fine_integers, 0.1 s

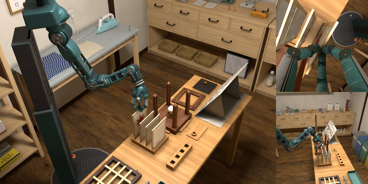R 440 -220 231, -16 -13 -98, -62 78 0, 2, tips 0 -13 152, 6 4 152, -7 4 151. Base. Camera 201 -1474 1407, 14 76 -63, 97 -23 -5
44023,-21969,23052,9658,-27806,1065,222,0,-1346,15202,625,361,15200,-654,377,15090,0,0,0

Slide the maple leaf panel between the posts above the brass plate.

44022,-21970,23418,9650,-27784,1042,0,0,-265,14635,-601,-396,14395,446,-222,14390,0,0,0
